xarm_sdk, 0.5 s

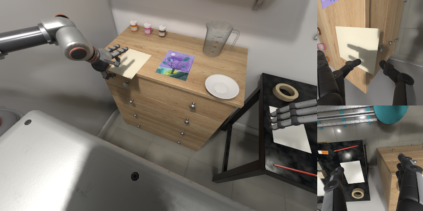R 420 -290 238, 0 0 -100, 0 100 0, 126, tips 0 -75 145, 23 74 147, 0 74 147, -23 74 147. L 500 420 152, 56 -3 -83, -83 5 -56, 44, tips 0 32 145, 23 -102 129, 0 -30 146, -23 -102 129. Base. Camera 115 28 588, 51 22 -83, 39 -92 0
right.set_servo_cartesian([419.9, -289.6, 238.1, 179.9, 0.0, -180.0])
right.set_gripper_position(850)
right.move_thumb(0.0, -75.3, 145.1)
right.move_index(23.0, 73.6, 146.7)
right.move_middle(0.0, 73.6, 146.7)
right.move_ring(-23.0, 73.6, 146.7)
left.set_servo_cartesian([500.0, 419.8, 152.4, -146.1, 0.1, -93.3])
left.set_gripper_position(296)
left.move_thumb(0.0, 31.8, 144.9)
left.move_index(23.0, -102.3, 129.5)
left.move_middle(0.0, -29.8, 146.4)
left.move_ring(-23.0, -102.3, 129.5)
base.move(0.0, 0.0, 0.0)

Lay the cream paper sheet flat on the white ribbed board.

right.set_servo_cartesian([420.3, -289.6, 237.9, 180.0, 0.0, -180.0])
left.set_servo_cartesian([529.4, 415.2, 116.3, -140.4, 0.1, -94.4])
left.move_thumb(0.0, 32.4, 144.4)
left.move_index(23.0, -102.6, 129.3)
left.move_middle(0.0, -29.9, 146.4)
left.move_ring(-23.0, -102.6, 129.3)
